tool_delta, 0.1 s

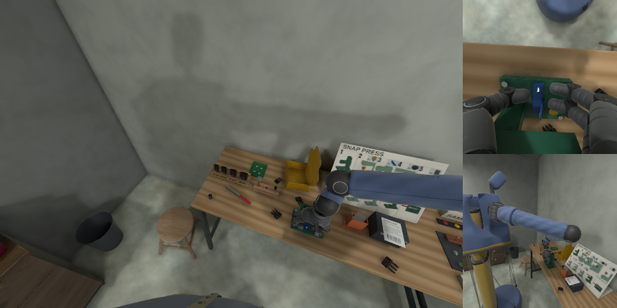R 357 841 355, 4 99 11, -93 0 36, 31, tips 0 -28 159, 15 26 161, -15 26 160. Base. Camera 882, 0 70 71, 100 1 0

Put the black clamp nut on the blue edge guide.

R506498470501497499501t500500500i500500500m500500500 B500500500
